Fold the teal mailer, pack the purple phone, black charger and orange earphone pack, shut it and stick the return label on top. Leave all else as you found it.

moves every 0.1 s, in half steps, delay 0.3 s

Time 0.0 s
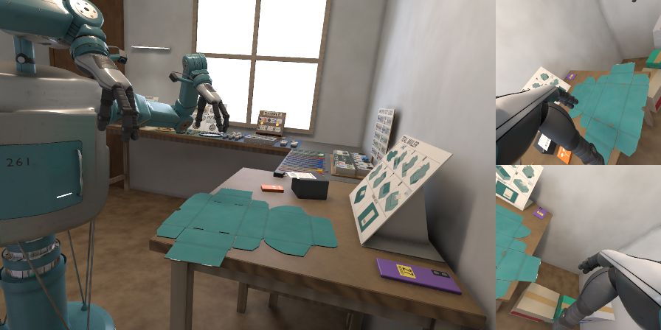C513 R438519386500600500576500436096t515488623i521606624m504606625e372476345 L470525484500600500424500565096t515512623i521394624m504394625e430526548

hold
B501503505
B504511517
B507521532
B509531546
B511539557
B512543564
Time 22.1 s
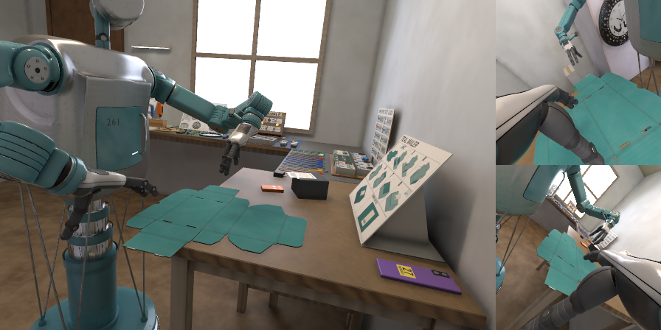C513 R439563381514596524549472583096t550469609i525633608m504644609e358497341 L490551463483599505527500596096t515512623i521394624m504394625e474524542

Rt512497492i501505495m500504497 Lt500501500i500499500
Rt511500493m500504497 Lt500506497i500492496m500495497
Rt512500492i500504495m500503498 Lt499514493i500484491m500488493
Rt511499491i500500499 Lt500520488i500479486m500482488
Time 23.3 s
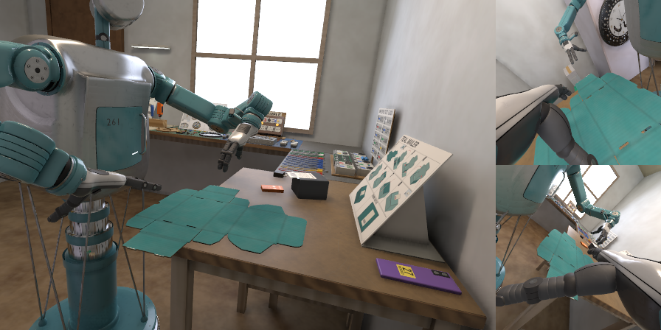C513 R439563381514596524549472583096t591476587i527643597m504655601e358497341 L490551463483599505527500596096t515536607i521370607m504370608e474524542

Rt507499488e495522503
Rt505501492e490532505
Rt505502493e485542508
Rt506503491e484552512
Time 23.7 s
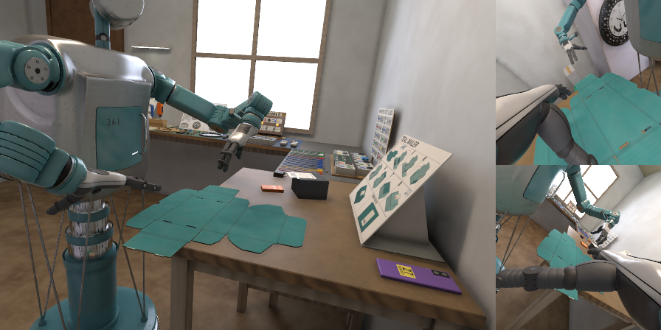C513 R439563381514596524549472583096t602481576i527643597m504654601e357499341 L490551463483599505527500596096t515536606i521370607m504370608e474524542

Rt506503491e483558516
Rt506503489e488564519
R493508504t505501487e484568524 L499506498
R465532512502502499500t504499485e455564537 L497526482501500504500
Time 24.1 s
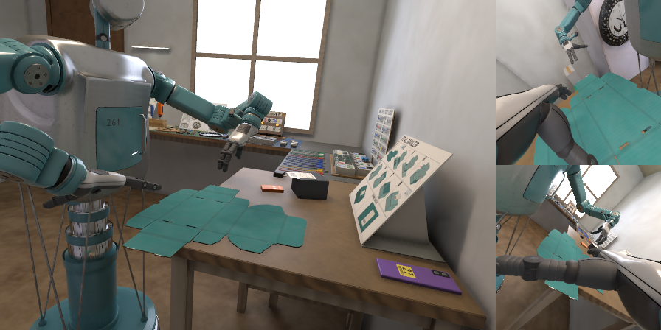C513 R439563381514596524549472583096t611489566i527643597m504655601e354510343 L490551463483599505527500596096t515536606i521370607m504370608e474524542

R433556519506504495500t504500485 L495546467502500507500
R418568523507506496500t503502488 L494556458503500509500
R418570523507506496500t503503491 L496558459503500509500
R422570524507506496500t502504490 L495558461501500509500
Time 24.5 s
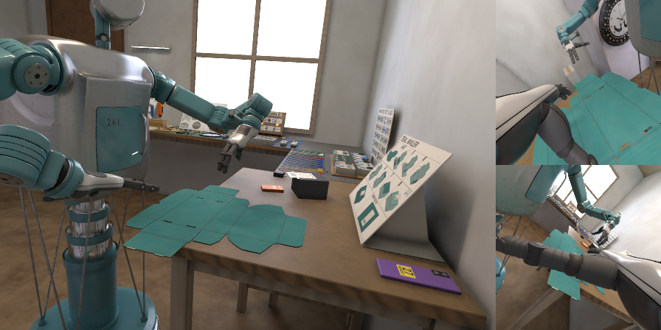C513 R432570383516595526550469581096t617493551i527643597m504655600e345523351 L490556459481598505527500596096t515536606i521370607m504370608e474526539

R421570526506506495500t502503491 L495558461502500507500
R420568528507506496500t501502491e437514569 L495556461502500507500
R428566530508508494500t501502493e448512568 L494554465502500507500
R450556541509510492500 L497544476
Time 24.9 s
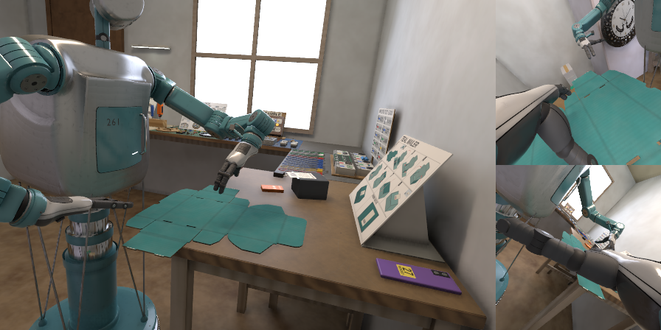C513 R417583388520593530552464577096t621498540i527643597m504655600e328531366 L488567452474596507527500596096t515536606i521370607m504370608e472530529

R472544550509514492500 L499534489
R487536557509516492500 L499526496500500500500
R491534558509516492500 L501522498
R493534558509516490500 L500520500
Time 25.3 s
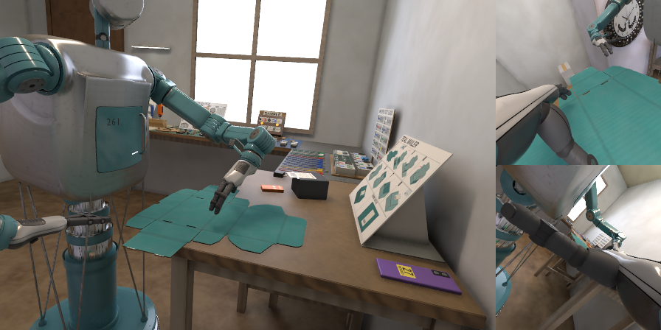C513 R404595396528590534555456571096t622501532i527643597m504655600e319534381 L487577446470595508527500596096t515536606i521370607m504370608e470532522

R493534558511518491500 L500522500
R494532561511518491500 L500522500
R494532559509516492500 L500522500
R499530558509516492500 L500520500
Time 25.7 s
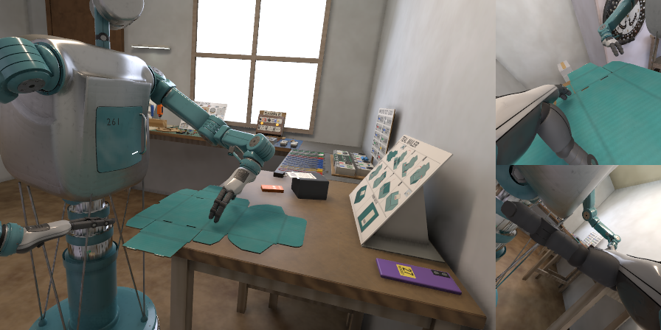C513 R403602408538585536560448561096t622501532i527643597m504655600e316539396 L487582445470595508527500596096t515536606i521370607m504370608e469533520

R508526557509514492500 L500518500
R530516551504510495500m500501499 L499516502m499500501
R549506544501506498500e518520518
R559500541e521522506 Lm498501503
